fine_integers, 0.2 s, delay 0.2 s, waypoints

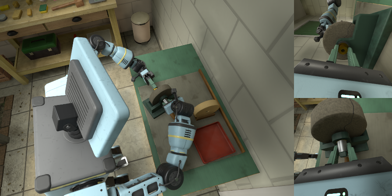R 509 140 975, -14 65 -74, 98 21 0, 27. L 483 259 979, 21 -98 0, 19 4 -98, 29. Base. Camera 289 -301 1922, 11 47 -87, 94 -33 -6
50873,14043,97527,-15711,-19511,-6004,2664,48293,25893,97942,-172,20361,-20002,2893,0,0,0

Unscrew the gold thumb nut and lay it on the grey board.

50866,14034,97495,-15708,-19504,-6009,35,48316,25986,97902,7430,15978,-14082,3925,22,-31,1
